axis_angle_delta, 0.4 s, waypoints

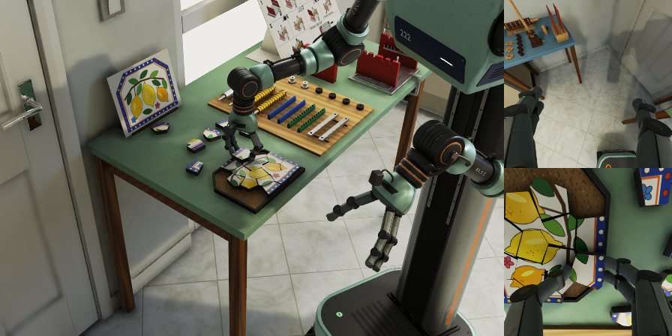R 381 -382 40, 0 0 -100, 47 -88 0, 43, tips 0 -32 145, 12 29 147, -12 28 147. L 470 249 298, 71 1 -70, -6 -100 -8, 126, tips 0 75 145, 12 -74 147, -12 -74 147. Base. Camera 1039 883 1130, -37 -68 -63, -88 47 2

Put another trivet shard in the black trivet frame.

right position: -0.1 -0.3 -0.4; rotation: 0.99 -0.10 0.02 7.9; gripper: 2.8; thumb: 0.0 1.2 -0.3; index: 0.0 -0.9 -0.2; middle: 0.0 -0.9 -0.2
left position: 0.0 0.0 0.0
base: 0.0 0.0 0.0
